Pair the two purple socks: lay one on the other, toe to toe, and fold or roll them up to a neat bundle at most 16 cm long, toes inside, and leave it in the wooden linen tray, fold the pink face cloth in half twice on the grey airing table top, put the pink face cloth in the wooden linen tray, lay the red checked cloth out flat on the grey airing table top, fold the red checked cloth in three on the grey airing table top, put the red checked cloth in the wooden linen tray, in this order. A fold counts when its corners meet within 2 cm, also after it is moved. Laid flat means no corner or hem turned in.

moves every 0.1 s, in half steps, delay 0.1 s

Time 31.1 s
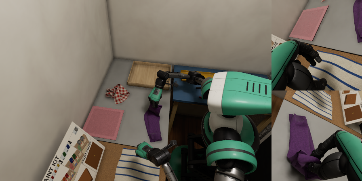C547 R531733438500600500456500410004t517534625i523553626m509553625r490543556l478542551e604722497 L511727350500600500562500422036t515479624i524427625m506427625r490460566l479461559e567707263

R475492430500468502500
R485516431498468502500
R491536430498466500500m496485492
R495548430498466500500
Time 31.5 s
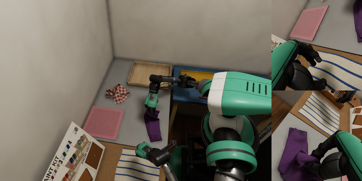C547 R526730423500600500479501402004t518534625i523553626m509552625r490543556l478542551e587724488 L511727350500600500562500422036t515479624i524427625m506427625r490460566l479461559e567706263

R499554428500468500500
R501554432500472500500
R504550438500480502500
R506546445500488502500
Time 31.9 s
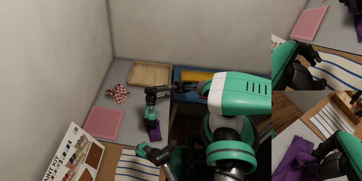C547 R525742408501600501503501400003t518534625i523553627m506552625r490543556l478542551e579729478 L511727350500600500562500422036t515479624i524427625m506427625r490460566l479461559e567706263

R509542453498494500500
R509538461498498500500
R510534465
R508526473
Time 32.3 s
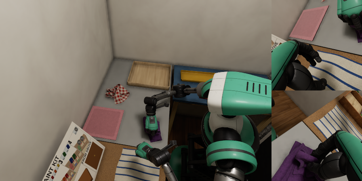C547 R526751397500600500509500400003t519534625i523553627m505551625r490543556l478542551e578733473 L511727350500600500562500422036t515479624i524427625m506427625r490460566l479461559e567706263

hold
hold
R500500500
hold
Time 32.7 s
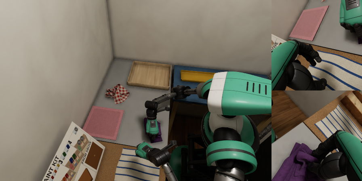C547 R527754394500600500509500400003t519534625i523553627m505552625r490543556l478542551e579734471 L511727350500600500562500422036t515479624i524427625m506427625r490460566l479461559e567706263

hold
Rt501537483i496481491m499487492
Rt499522491i498491496m500497496r500499502l500500502
Rt497502498i501507499m500510500r500498506l501497505
Rt496491499i501513500m499513501r500498509l501498506
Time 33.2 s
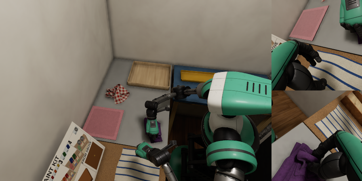C547 R527754394500600500509500400004t519535625i523555627m508553624r490542557l478542552e579734471 L511727350500600500562500422036t515479624i524427625m506427625r490460566l479461559e567706263

Rt496489500i501516500m499515501l500499504
Rt497488500i500512499m499511501r500500504l500500502
Rt499495500i500504499m499505500r500500502l500500502
Rt500499500i500499499m501500500
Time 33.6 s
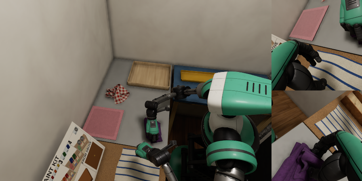C547 R527755394500600500509500400031t515524624i524571626m506570626r490540565l478540557e579734471 L511727350500600500562500422036t515479624i524427625m506427625r490460566l479461559e567706263

Rm500498500
R500498500t500501500i500498500l501500501
hold
hold
Rl500500501
R500498500
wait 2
R500490502t500496500i500505500m500505500
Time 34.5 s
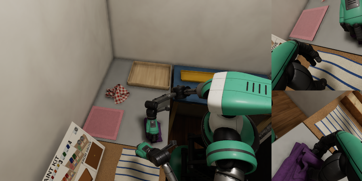C547 R527754394500600500509500400028t515525624i524568625m506568626r490540566l478539560e578734471 L511727350500600500562500422036t515479624i524427625m506427625r490460566l479461559e567706263

R499468508
R495448518
R492440535498502500500t500493500i500507500m500507500
R488448553494504498500t500496500i500503500m500503500
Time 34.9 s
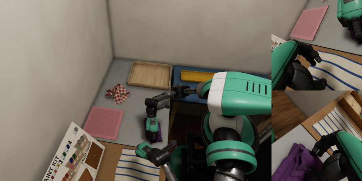C547 R527748396500600500509500400036t515521624i524573625m506573626r490540566l478539560e577732472 L511727350500600500562500422036t515479624i524427625m506427625r490460566l479461559e567706263

R483470575488504499500t500494500i500505500m500505500
R480490588484506499500
R480498586484506499500
R483500575486506499500
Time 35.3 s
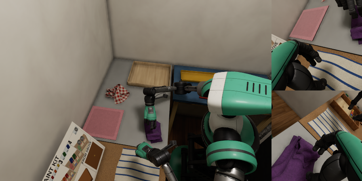C547 R523741412500600490505490401049t515515624i524579625m506579626r490540566l478539560e584730481 L511727350500600500562500422036t515479624i524427625m506427625r490460566l479461559e567706263

R486500561490506499500
R489500543494504498500
R496500522
R498500506500500500500
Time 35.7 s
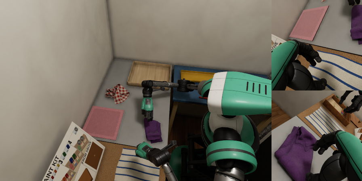C547 R520741423500599483501483401049t515514624i524579625m506579626r490540566l478539560e587729484 L511727350500600500562500422036t515479624i524427625m506427625r490460566l479461559e567706263

hold
hold
hold
R504508500500508500500
R508518497500516500500
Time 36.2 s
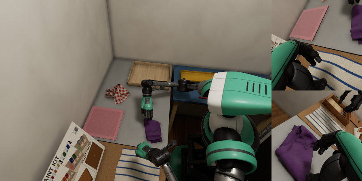C547 R520741424500599483501483401049t515514624i524579625m506579626r490540566l478539560e587729484 L511727350500600500562500422036t515479624i524427625m506427625r490460566l479461559e567706263

R510524499500520500500
R512524499500520500500
R510524499500522500500
R510522497500522502500
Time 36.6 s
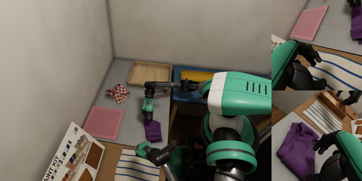C547 R522746424498599483486483402050t515514624i524579625m506579626r490540566l478539560e596732487 L511727350500600500562500422036t515479624i524427625m506427625r490460566l479461559e567706263

R510522497500522502500
R510524497498520500500
R510528499498518500500
R508530499500516500500
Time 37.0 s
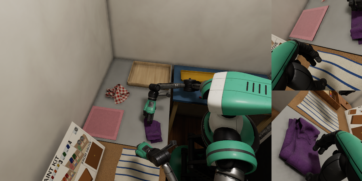C547 R523751423495598483472482406050t515514624i524579625m506579626r490540566l478539560e601733488 L511727350500600500562500422036t515479624i524427625m506427625r490460566l479461559e567706263

R506530500502510500500
R504528500500504500500
R500516500
R500506500
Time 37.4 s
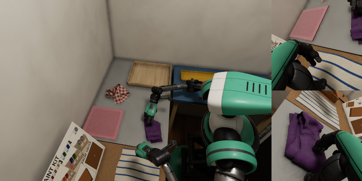C547 R525757423494598484465482408050t515514624i524579625m506579626r490540566l478539560e606735489 L511727350500600500562500422036t515479624i524427625m506427625r490460566l479461559e567706263

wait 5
R500506500
Rt500506500i500495500m500495500
hold
Ri500495500m500494500
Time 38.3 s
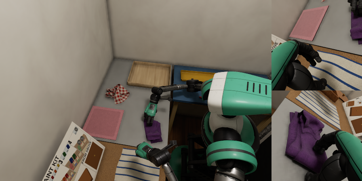C547 R525757423494598484464483408048t515515624i524578625m506578626r490540566l478539560e606735489 L511727350500600500562500422036t515479624i524427625m506427625r490460566l479461559e567706263

Rt500504500i500495500m500494500
R500504498t500504500i500495500m500494500
Rt500504500i500495500m500494500
R500504498t500504500i500494500m500494500
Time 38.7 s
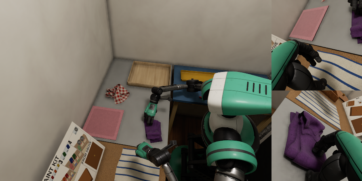C547 R524757423494598484464483408037t515519624i524572626m506571626r490540566l478539560e606735489 L511727350500600500562500422036t515479624i524427625m506427625r490460566l479461559e567706263

R500506498t500504500i500494500m500494500
Rt500504500i500494500m500494500
Rt500504500i500494499m500494499
Rt500505500i500494499m500494499
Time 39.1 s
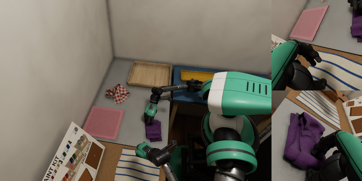C547 R524758423494598484464482408027t515522624i524566626m506564626r490540566l478539560e606735489 L511727350500600500562500422036t515479624i524427625m506427625r490460566l479461559e567706263

Rt500505500i500494500m500494500
Rt500505500m500495500
Rt500505500i500495500m500495500
R500506500t500506500i500493500m500494500
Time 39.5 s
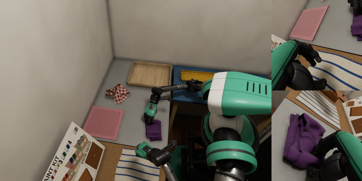C547 R524758423493598483464482408017t515527624i524560626m506558626r490540566l478539560e607735489 L511727350500600500562500422036t515479624i524427625m506427625r490460566l479461559e567706263

Rt501506500m500494500
Rt501507499i499492499m500494499
Rt501508500i499491499m500499499
Rt501504500i499496499m500497499
